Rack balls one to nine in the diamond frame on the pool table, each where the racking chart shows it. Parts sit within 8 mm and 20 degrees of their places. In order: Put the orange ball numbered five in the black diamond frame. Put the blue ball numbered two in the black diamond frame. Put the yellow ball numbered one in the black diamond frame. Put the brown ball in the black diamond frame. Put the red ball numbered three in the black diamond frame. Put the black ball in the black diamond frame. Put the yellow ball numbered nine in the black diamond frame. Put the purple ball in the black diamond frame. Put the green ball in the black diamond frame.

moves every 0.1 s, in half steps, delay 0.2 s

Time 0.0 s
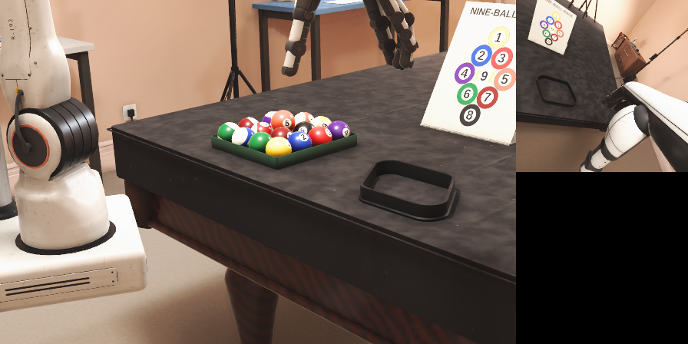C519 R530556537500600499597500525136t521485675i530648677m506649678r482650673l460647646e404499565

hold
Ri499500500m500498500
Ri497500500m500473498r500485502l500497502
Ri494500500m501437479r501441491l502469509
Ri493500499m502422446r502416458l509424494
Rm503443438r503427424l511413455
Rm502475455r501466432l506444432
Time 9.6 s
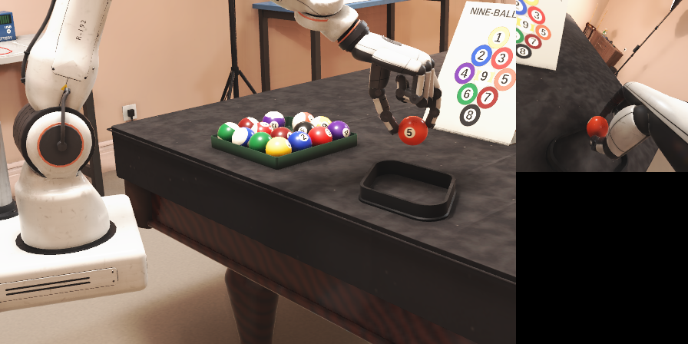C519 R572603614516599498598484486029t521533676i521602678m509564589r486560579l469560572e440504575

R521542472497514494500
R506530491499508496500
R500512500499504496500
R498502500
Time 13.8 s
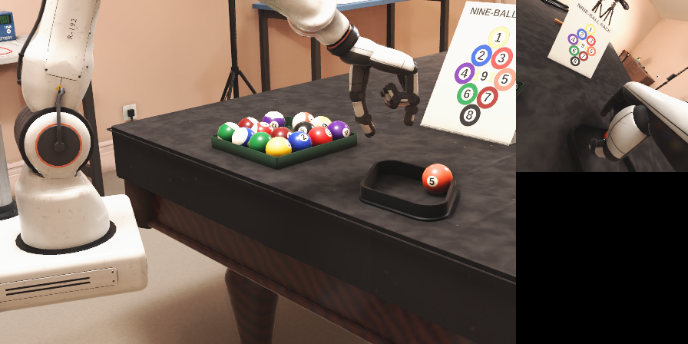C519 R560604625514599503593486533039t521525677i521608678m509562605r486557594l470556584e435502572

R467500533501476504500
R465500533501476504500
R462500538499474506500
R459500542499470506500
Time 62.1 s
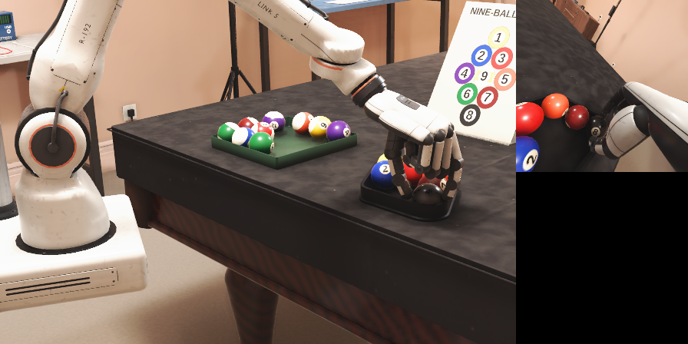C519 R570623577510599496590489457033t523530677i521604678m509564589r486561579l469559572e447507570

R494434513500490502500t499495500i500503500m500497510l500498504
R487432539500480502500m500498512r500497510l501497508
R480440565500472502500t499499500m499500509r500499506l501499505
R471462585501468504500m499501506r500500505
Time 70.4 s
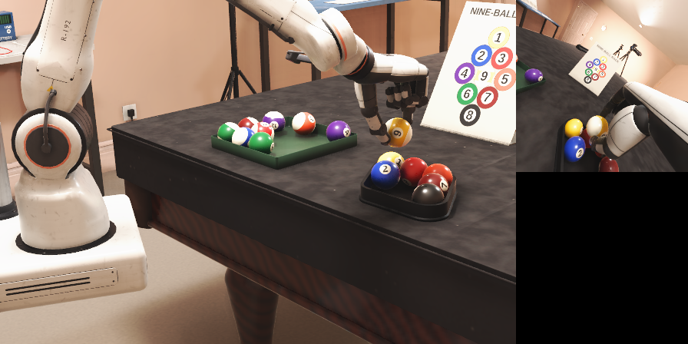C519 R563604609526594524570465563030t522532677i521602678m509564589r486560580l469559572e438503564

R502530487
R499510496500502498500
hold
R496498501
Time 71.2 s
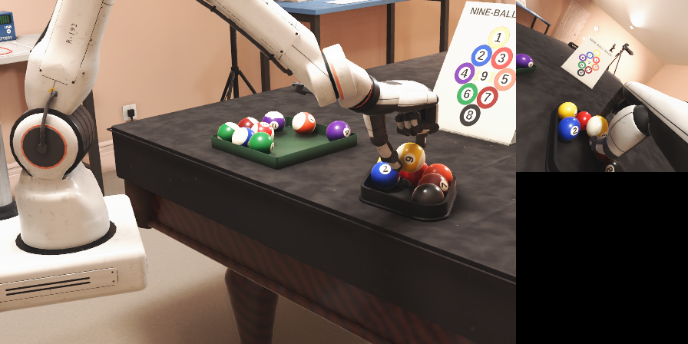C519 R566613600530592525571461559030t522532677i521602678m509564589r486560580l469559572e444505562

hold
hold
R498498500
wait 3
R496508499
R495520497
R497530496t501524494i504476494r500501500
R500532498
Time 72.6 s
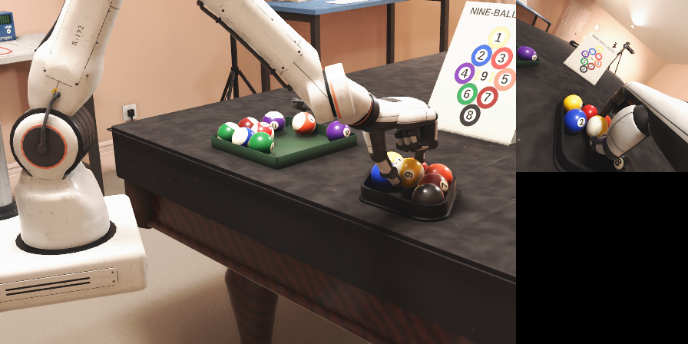C519 R566621600530592525571461559030t521532677i522602678m509564589r486561580l469559572e448507561

R498504498
hold
hold
R498500500t501519496i502482496
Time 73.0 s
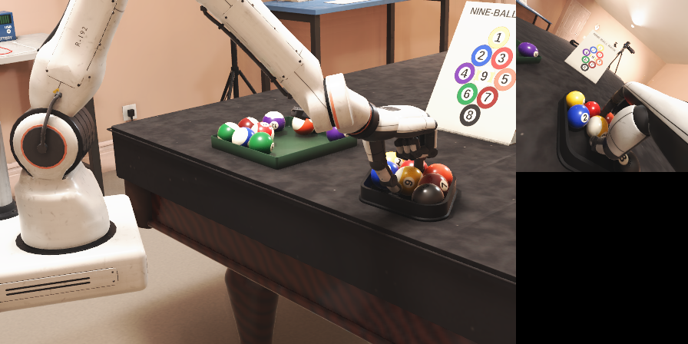C519 R565624600530592525571461559030t521532677i522602678m509564589r486561580l469559572e450508561

Rt500506499i500494499
Rt500499500i500501500
R498496498t500499500i500501500
R498486498t500499500i500502500
R498472500t500498500i500502500
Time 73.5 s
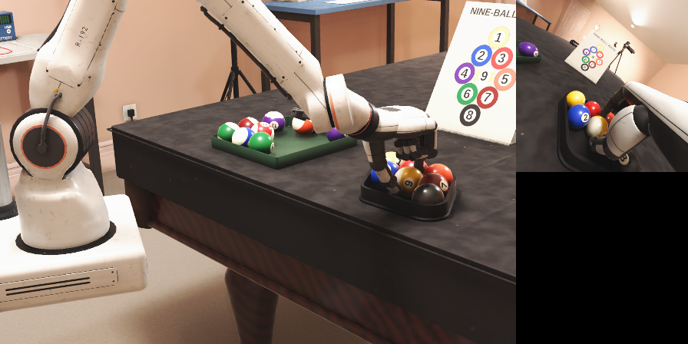C519 R565624600530592525571461559032t521531677i522603678m509564589r486561580l469559572e450508561

R499450504498500500500t500493500i500505500m500499503r500499502l500499502
R496434511496498503500t500494500i500503500m500499508r500498506
R490430532495496505500t501496500i500502500m500497511r500498505l501497507
R484438556494494509500m500498510r500498509l501498505
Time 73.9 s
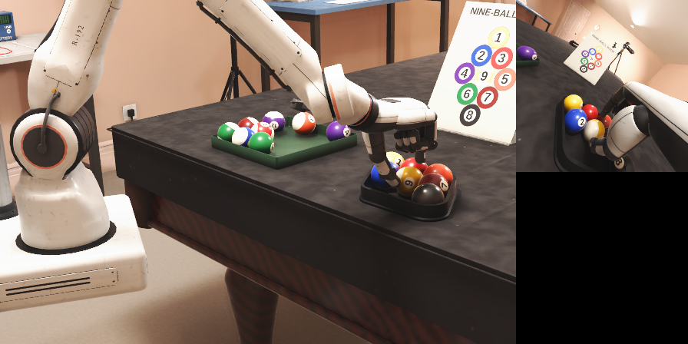C519 R565619600530592525571461559036t521528677i522606678m509564589r486561580l469559572e447506562

R479456581494492509500m500500508l502497505
R475474596492490510500t500501500r500499507l501499506
R473490605492490510500m499501503r500500503
R473494605492492510500r500500503
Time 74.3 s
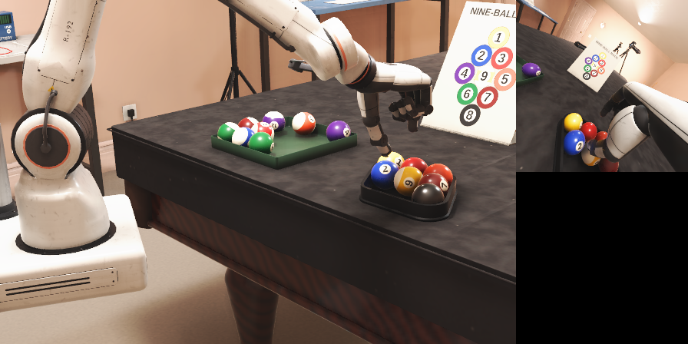C519 R562606611524595522571468563039t522524677i522608678m509561602r486558589l469556579e439503565

R472496601493492507500m500500501l500500502
R472496599493492507500m500500501l500500501
R473496597493492507500
R475496594493492507500
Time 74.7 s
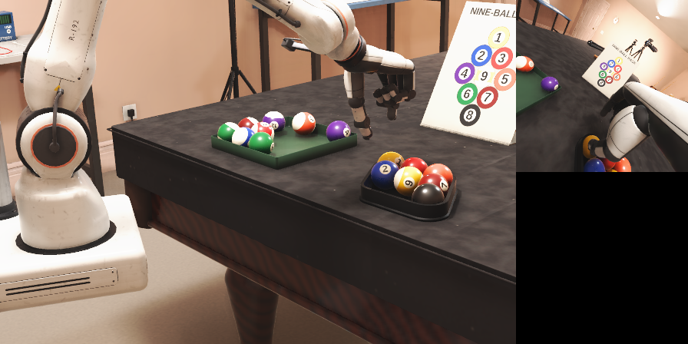C519 R557605633516597516568477569039t522525677i522608678m509562605r486557594l470555584e439503570

R473496595493492507500
R474498599493492507500
R473498603493492507500
R473500603491492508500
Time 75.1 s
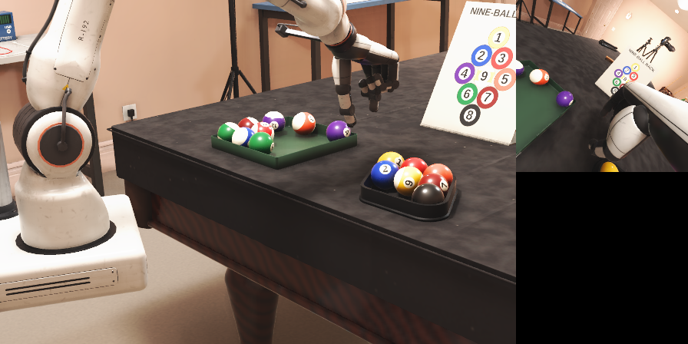C519 R551605655509599510565486575039t522525677i522608678m509562605r486557594l470555585e442506577

R472504599491492508500
R475514592493494505500
R480524569494494503500
R487530541496496503500
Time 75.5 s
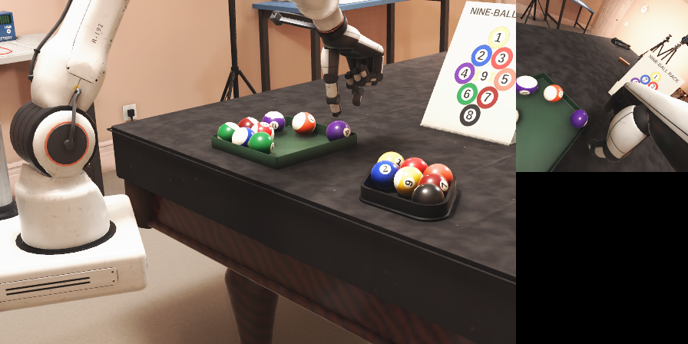C519 R545606677503600503561496579039t522525677i522608678m509562605r486557594l470555585e447511588

R495520515500498502500
R496508503
R500500498
hold
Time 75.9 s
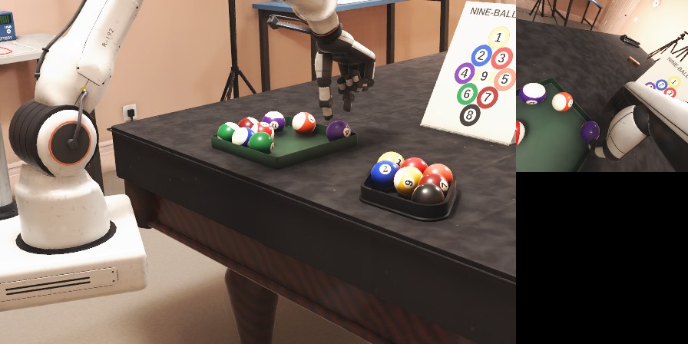C519 R542612687500600499559501581039t522525677i522608678m509562605r486557594l470555585e451515595

hold
hold
hold
hold
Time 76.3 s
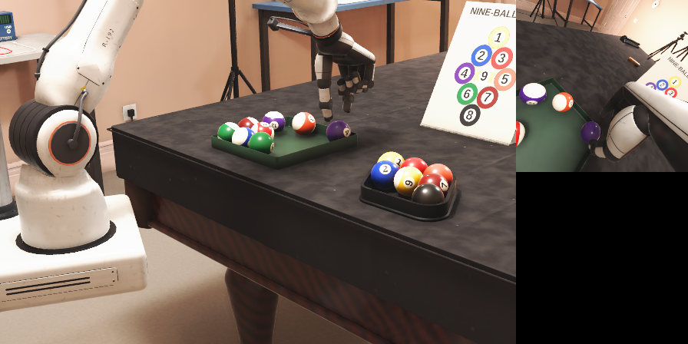C519 R542612688500600500558500581039t522525677i522608678m509562605r486557594l470555585e451515595

hold
R499496496
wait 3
R499510496
R501524496
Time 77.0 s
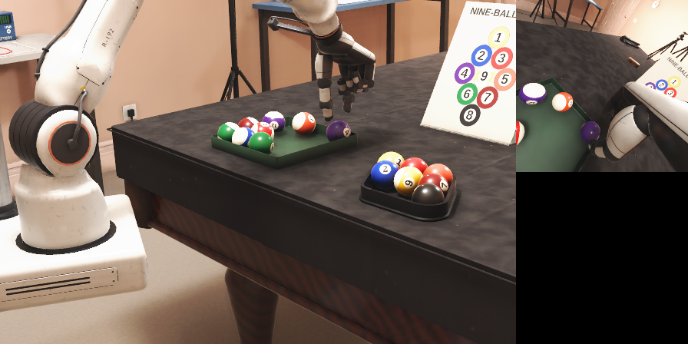C519 R542612687500600500558500581039t522525677i522608678m509562605r486557594l470555585e451515595

R500536498
R498538498
R498530498
R500520498
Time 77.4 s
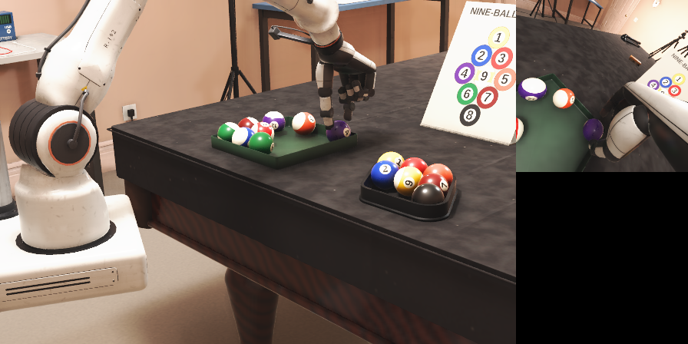C519 R542618687500600500558500581039t522525677i522608678m509562605r486557594l470555585e452516596

R499510496
hold
hold
hold
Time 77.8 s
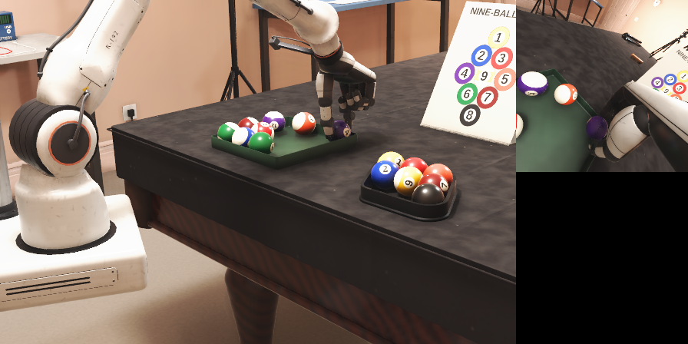C519 R542623687500600500558500581039t522525677i522608678m509562605r486557594l470555585e454518597

Rt500504500i500498500
R498500498t500509500i500492500
Rt500512500i500489500
Rt500503500i500498500
Rt501509498i501492498m500500497r500500497l500501498
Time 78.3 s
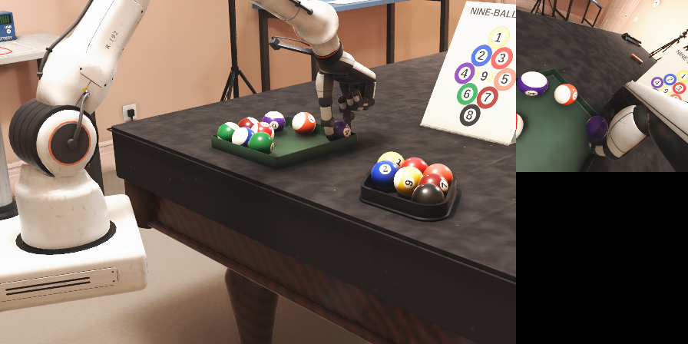C519 R542623687500600500558500581032t522530677i522604678m509562605r486557594l470555585e454518597

R500498498t501518496i502483496m500499495r500500496l501501496
Rt502524494i503477494r500500496
R500496498m500500495r500500496l501501496
R500484498t502525494i502476494m500500495r500500496l501501496
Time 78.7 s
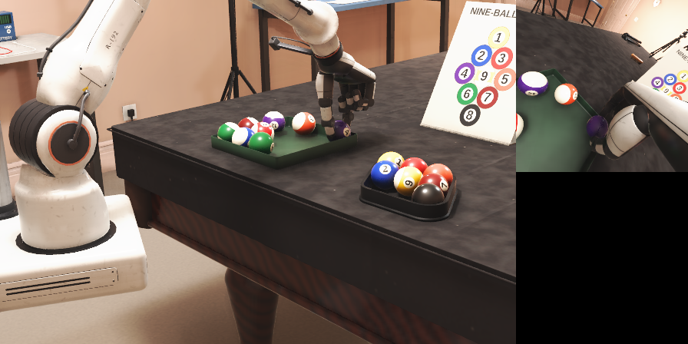C519 R542623687500600500558500581029t522532677i522603678m509561602r486558591l470556582e454518597

R500470498r500500496
R499450496500502500500m500500496r499501496l500501497
R499436492500506500500i503476495m501500496r499501496l500501497
R502428479500516500500
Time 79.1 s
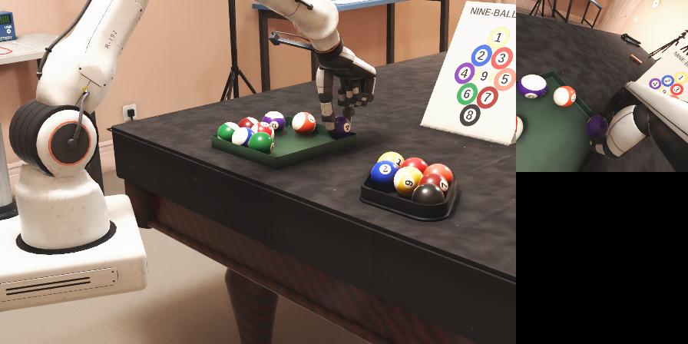C519 R542619687500600500559500581028t522532676i521602677m509561596r486557586l470557577e453517596

R505434460498528500500m500501496r500501496l500501497
R507452440496534503500
R508466425496536503500
R509482417496536503500m500502498r500502498l500501499
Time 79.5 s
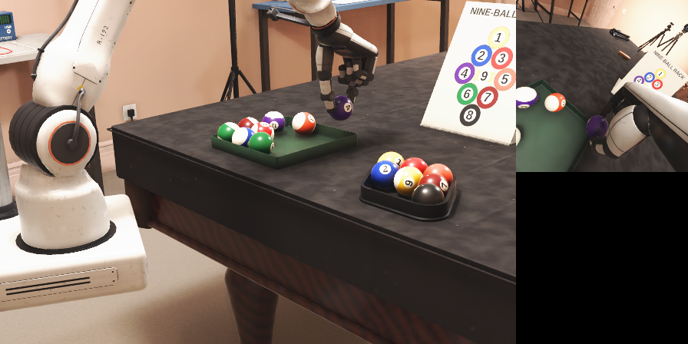C519 R543605681499600500570500571029t522532676i521602678m509562592r486559582l469558574e448512592

R510492413496536501500
R510498413496536501500
R510498411496536503500
R510498411494536503500
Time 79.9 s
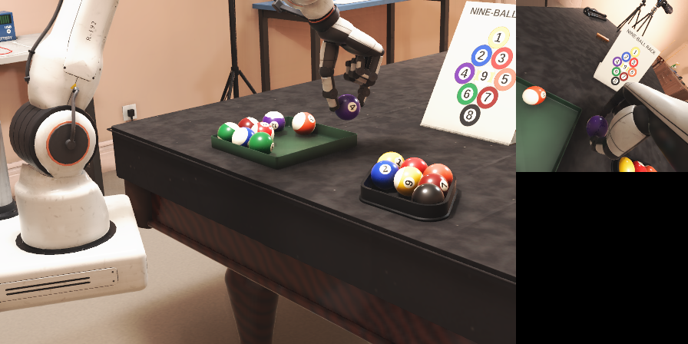C519 R545602664498600500587502550030t522532676i521602678m509564589r486560580l469560572e442507585

R508498413494536503500
R508498413496536503500
R510498411496536503500
R510498411496536503500
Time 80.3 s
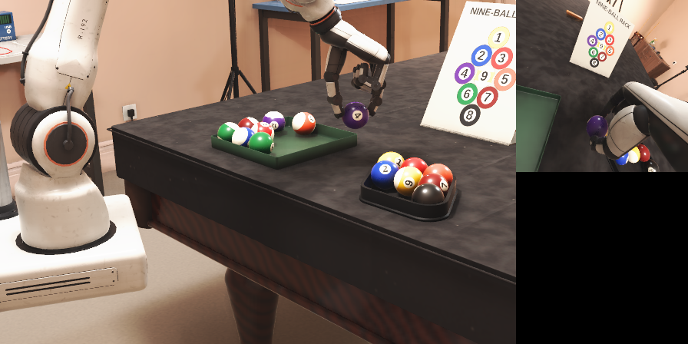C519 R547602645495600500597505524030t522532676i521602678m509564589r486560579l469560572e437504579

R508500411496536503500
R510498411496536503500
R510500411496538503500
R508502413496536503500
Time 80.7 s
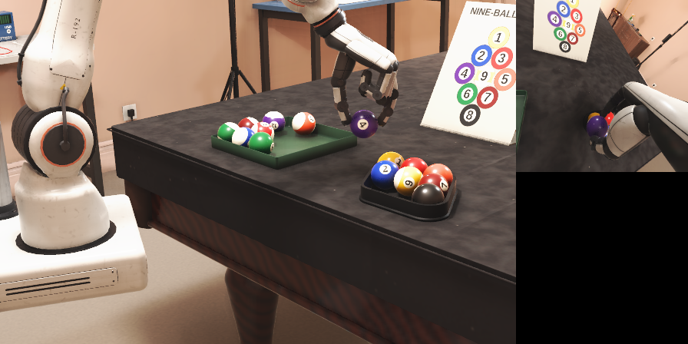C519 R550602627493600502600507497030t522532676i521602678m509564589r486560579l469560572e435503575

R508506413498536502500
R508516415499538504500
R508528421499536504500
R505540442496530503500
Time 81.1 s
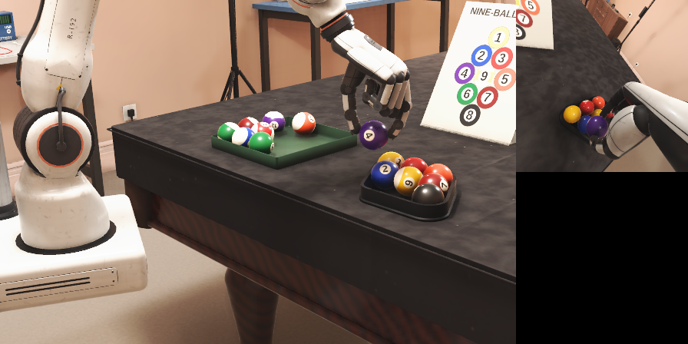C519 R552603609492600504595509470030t522532676i521602678m509564589r486560579l469560572e434502572

R502542465496524501500
R499530486498514500500
R499512494498506500500
R500502498498502500500
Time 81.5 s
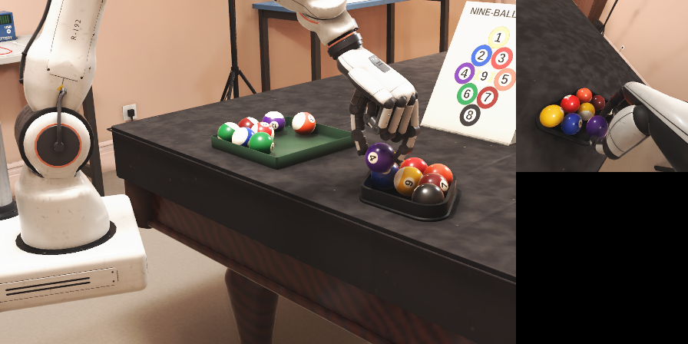C519 R553611598491599506587511451030t522532676i521602678m509564589r486560579l469560572e438503572

R498500498
hold
R498498498
hold
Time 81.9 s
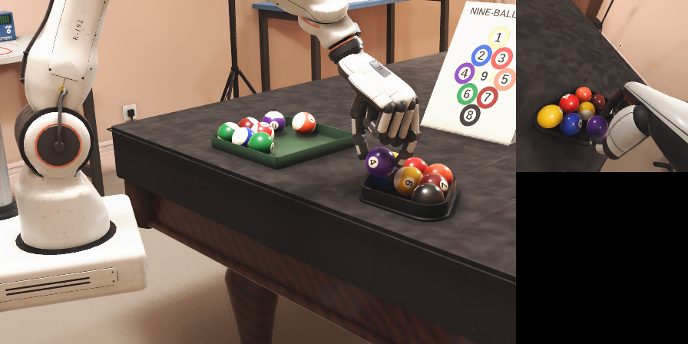C519 R553613598491599505586510450030t522532676i521602678m509564589r486560579l469560572e439504573

hold
Rt500524494r499501500
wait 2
R498498500
hold
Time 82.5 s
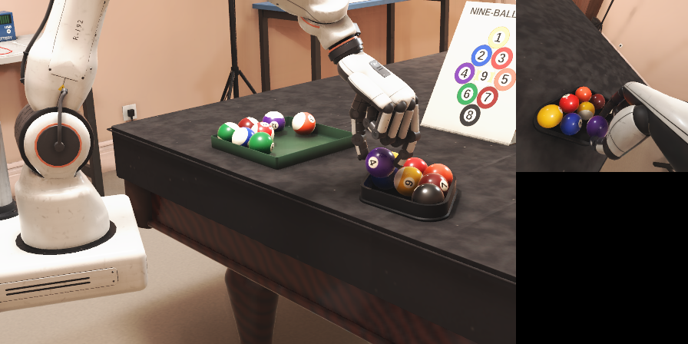C519 R553613598491599505586510450030t520532676i521602678m509564589r485561580l469560572e439504573

hold
R498496498
Rt503524494
R495502495
R494514491
R494524491
R495530493
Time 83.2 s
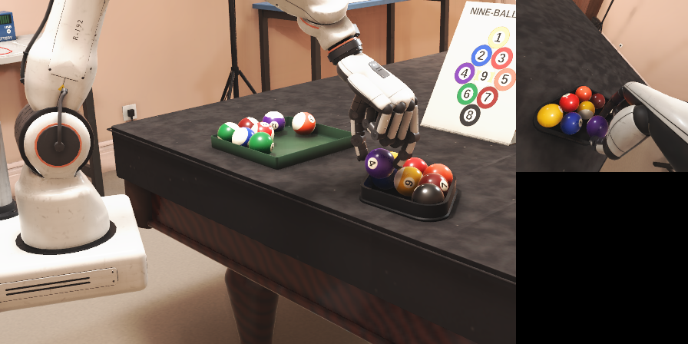C519 R553614598491599505586510450030t521532676i521603678m509564589r485561580l469560572e439504573

R497530496
R500526498
R498520498
R495516497500502500500
